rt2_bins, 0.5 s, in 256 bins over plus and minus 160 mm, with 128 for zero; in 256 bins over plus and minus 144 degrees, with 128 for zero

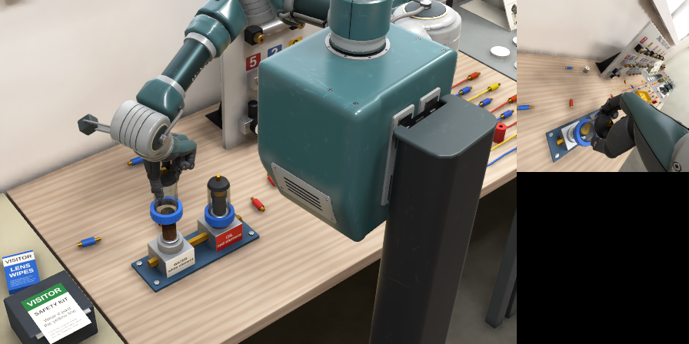R 414 44 216, 0 0 -100, 48 -88 0, 36, tips 15 19 124, 24 70 125, 6 70 126, -10 43 56, -22 42 51. Base. Camera -480 708 1136, 55 -55 -63, -71 -71 1

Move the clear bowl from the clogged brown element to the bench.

0 74 180 98 128 128 169 200 128 128 128 128 128 128 128 128 128 128 128 128 128 128 128 128 128 128
